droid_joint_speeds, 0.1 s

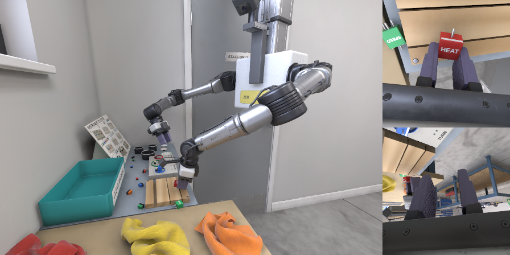R joints 62 55 -77 96 102 -73 -77, 488 -264 1018, -17 46 -87, -93 -36 0, 32. L joints 79 12 -118 76 86 -40 34, 552 -14 910, 11 -30 -95, -57 -80 19, 23. Torso joints 472. Base. Camera 900 532 1292, -58 -79 -22, -81 59 -1

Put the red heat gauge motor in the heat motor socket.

[-0.04, -0.04, -0.02, -0.01, -0.04, 0.05, 0.01, 0.66, -0.11, -0.20, 0.05, 0.23, -0.93, 0.74, 0.19, 1.00, 0.001, 0.000, 0.000, 0.00]
